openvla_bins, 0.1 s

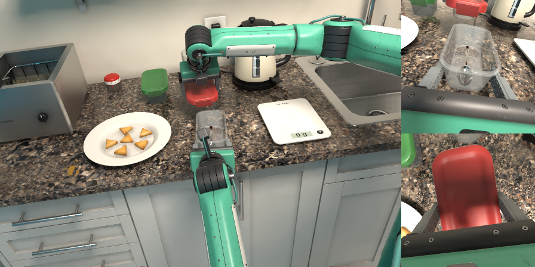R -1 -142 1068, 2 47 88, 98 -16 6, 97. L 33 30 948, 3 -37 93, 100 -7 -6, 78. Camera 1535, -9 -80 -60

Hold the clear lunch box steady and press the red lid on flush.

131 137 115 129 132 131 212 128 128 128 128 128 128 168
